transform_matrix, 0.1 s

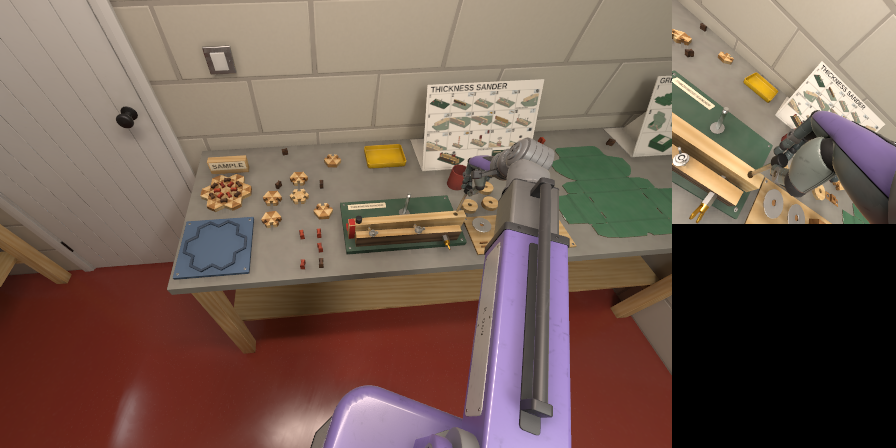R 711 48 206, 0 0 -100, 91 42 0, 12, tips 15 33 122, 24 60 122, 7 60 123, -8 29 64, -17 31 56. Base. Camera 27 196 828, 57 20 -80, 33 -94 0
matrix: -0.418 0.908 0.001 0.711 0.908 0.418 0.002 0.048 0.001 0.002 -1.000 0.206; gripper: 0.012; thumb: 0.015 0.033 0.122; index: 0.024 0.060 0.122; middle: 0.007 0.060 0.123; ring: -0.008 0.029 0.064; little: -0.017 0.031 0.056
base: 0.000 0.000 0.000

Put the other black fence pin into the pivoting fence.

matrix: -0.418 0.908 0.011 0.713 0.908 0.418 -0.004 0.050 -0.009 0.009 -1.000 0.201; gripper: 0.000; thumb: 0.016 0.047 0.117; index: 0.023 0.056 0.122; middle: 0.006 0.049 0.118; ring: -0.008 0.029 0.063; little: -0.016 0.032 0.057
